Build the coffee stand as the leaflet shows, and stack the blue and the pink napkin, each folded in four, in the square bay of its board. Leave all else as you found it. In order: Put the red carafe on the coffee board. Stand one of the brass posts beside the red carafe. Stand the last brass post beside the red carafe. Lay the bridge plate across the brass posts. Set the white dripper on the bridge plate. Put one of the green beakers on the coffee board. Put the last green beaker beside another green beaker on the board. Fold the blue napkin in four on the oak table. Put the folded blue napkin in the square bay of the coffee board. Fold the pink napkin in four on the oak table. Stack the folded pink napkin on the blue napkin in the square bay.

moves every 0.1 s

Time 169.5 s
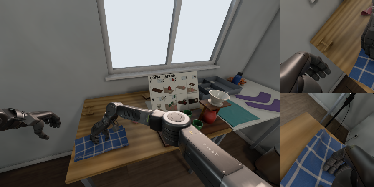C533 R446640338500600500407500464030t515524625i521568626m504568625r488569622l472572609e533578312 L403601324500600500495500400045t515483624i521423626m504424626r488423622l473421609e365560231

Rt500505500i500494500m500495500r500495500l500495500
Rt500505500i500494500m500495500r500495500l500494500
Rt500505500i500494500m500495500r500495500l501494500
Rt500506500i500494500m500495500r500495500l501494500
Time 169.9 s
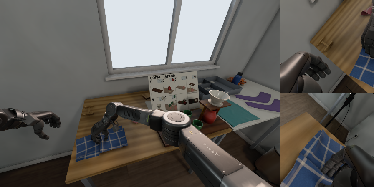C533 R446640338500600500407500464020t515528625i521562626m504563625r488563622l472565609e533578312 L403601324500600500495500400045t515483624i521423626m504424626r488423622l473421609e365560231

Rt500506500i500494500m500495500r500495500l500494500
Rt500506499i500493499m500495500r500495500l500494500
Rt500506499i500493499m500495500r500495500l500494500
Rt500506500i500494500m500495500r500495500l500494500
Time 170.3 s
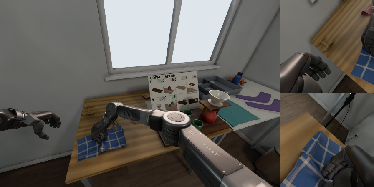C534 R446641338500600500407500464007t515533624i521554625m504557625r488557622l472558610e533578312 L403601324500600500495500400045t515483624i521423626m504424626r488423622l473421609e365560230

Ri500495500m500495500r500494500l500494500
R502503499t500505500i500494499m500495500r500494500l500494500
Rt500507500m500495500r500494500l500495500
R502503499t500503499m500494499
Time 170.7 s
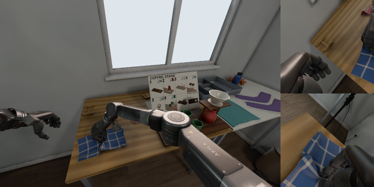C533 R446640338500600500407500464000t515536626i521550625m504552626r487549622l472550610e533578312 L402601324500600500495500400045t515483624i521423626m504424626r488423622l473421609e365560231

Rt500506498i500498499m500498499
R503502500t502517494i499492497m500496497
R503502500t503527490i498487495m500493497
Rt504533485i498483492m501491495
